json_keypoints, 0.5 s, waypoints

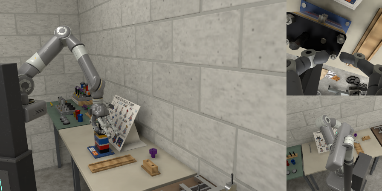R 183 -407 140, 0 0 -100, -48 -88 0, 20, tips 0 -23 158, 30 121 160, 0 21 160, -30 125 157. Base. Camera -1094 -1044 645, 94 27 -21, 27 -96 -3
{"arm": {"points": [182.9, -406.6, 260.1, 192.4, -389.3, 140.0, 173.2, -424.9, 140.2], "thumb": [0.0, -23.2, 157.8], "index": [30.3, 121.1, 160.2], "middle": [0.0, 20.5, 160.0], "ring": [-30.3, 124.6, 156.9]}, "base": [0.0, 0.0, 0.000]}

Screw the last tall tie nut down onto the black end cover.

{"arm": {"points": [184.3, -405.7, 260.3, 191.2, -390.3, 140.2, 177.4, -422.1, 140.3], "thumb": [0.0, -19.5, 157.9], "index": [30.3, 124.1, 157.2], "middle": [0.0, 16.7, 160.0], "ring": [-30.3, 124.3, 157.3]}, "base": [0.6, 0.0, 0.000]}
